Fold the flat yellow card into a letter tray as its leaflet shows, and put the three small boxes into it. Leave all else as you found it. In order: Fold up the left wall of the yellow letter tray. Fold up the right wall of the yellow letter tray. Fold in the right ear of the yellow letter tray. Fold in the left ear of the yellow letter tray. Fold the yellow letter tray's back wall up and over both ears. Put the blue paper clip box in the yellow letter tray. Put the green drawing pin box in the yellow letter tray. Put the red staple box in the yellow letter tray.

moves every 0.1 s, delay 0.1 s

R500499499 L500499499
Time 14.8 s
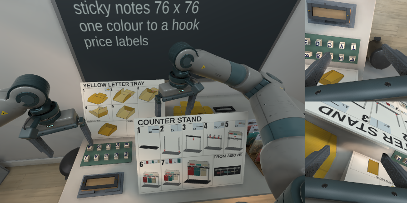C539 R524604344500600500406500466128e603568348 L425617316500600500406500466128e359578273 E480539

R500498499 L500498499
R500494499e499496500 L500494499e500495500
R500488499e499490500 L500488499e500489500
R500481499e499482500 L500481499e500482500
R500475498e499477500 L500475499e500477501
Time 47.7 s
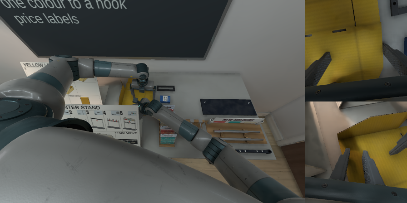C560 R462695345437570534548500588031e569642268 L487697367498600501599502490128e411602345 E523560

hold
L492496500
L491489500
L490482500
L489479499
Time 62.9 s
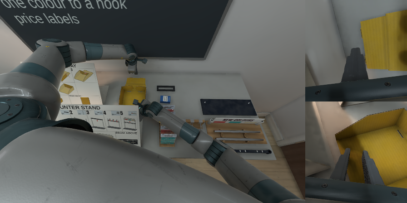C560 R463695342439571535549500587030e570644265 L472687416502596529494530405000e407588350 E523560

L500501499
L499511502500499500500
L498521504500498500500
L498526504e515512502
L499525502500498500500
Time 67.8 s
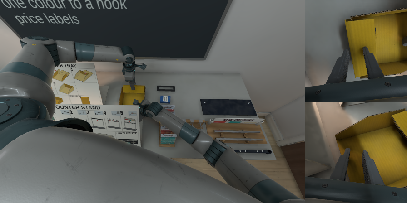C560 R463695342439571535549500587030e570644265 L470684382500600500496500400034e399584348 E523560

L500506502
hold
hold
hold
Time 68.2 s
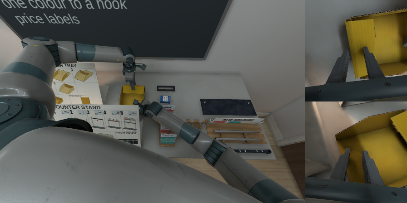C560 R463695343439571535549500587030e570644266 L470684382500600499496499400035e399584348 E523560

hold
hold
hold
hold
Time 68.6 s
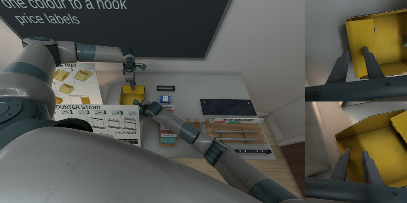C560 R463695343439571535549500587030e570644266 L470684382500600499496499400035e399584348 E523560

L500511498
L500517495501500500494
L500523493
L500527494
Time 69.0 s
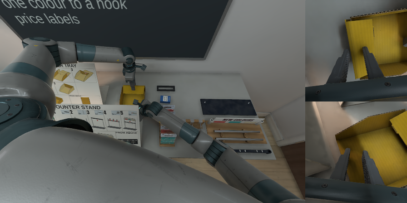C560 R463695343439571535549500587030e570644266 L470686381500600500496500400029e400586348 E523560

L500525498
L500520500
L500513502
L500506504501500500489
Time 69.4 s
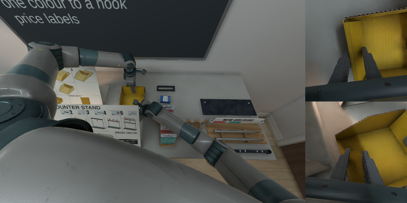C560 R463695342439571535549500587030e570644265 L470693380500600500496500400029e401589347 E523560

L500500506
L500497506
L500497507501500500490
L500497506502500500490
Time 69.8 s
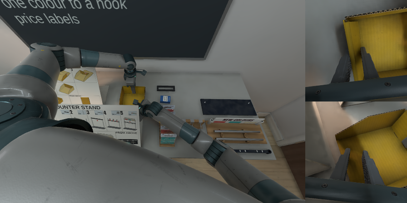C560 R463695342439571535549500587030e570644265 L470694381500600498496498400018e402589347 E523560

L501498504502500500491
hold
hold
L501499501501500500495
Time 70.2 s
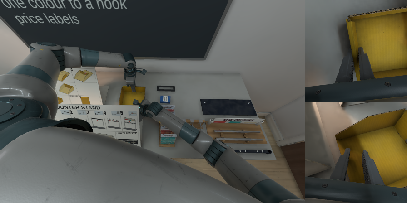C560 R463695342439571535549500587030e570644265 L470694381500600499496499400012e402589347 E523560

hold
L500499500
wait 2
L500503500
L500507499
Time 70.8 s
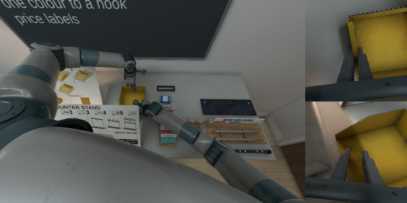C560 R463695342439571535549500587030e570644265 L470694382500600500496500400009e402589347 E523560

L500511499
L500513499
L500514499500500500500
L500514499500500500503
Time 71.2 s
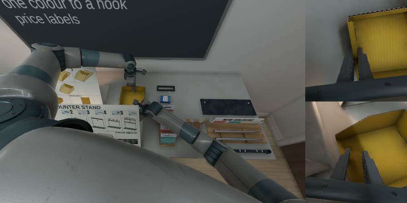C560 R463696343439571535549499587030e570644266 L470694383500600500496500400009e402590348 E523560

L500513499500500500497
L500511499500500500497
hold
L500504499500500500512
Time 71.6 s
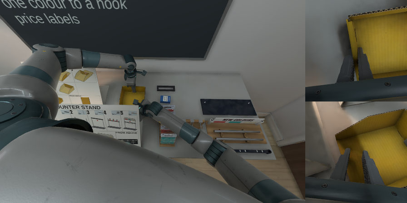C560 R463695342439571535549500587030e570644266 L470697382500600500496500400021e403591347 E523560

hold
L500496499
L500480499
L500463499
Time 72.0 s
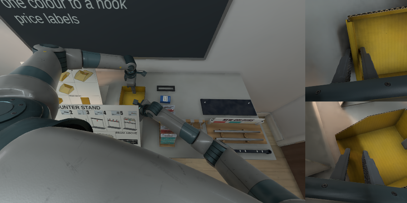C560 R463695342439571535549500587030e570644265 L470696381500600500496500400021e402590347 E523560

L500451500
L500450499e488473504
L500464496e491481502
L501482493500500500479e495490501
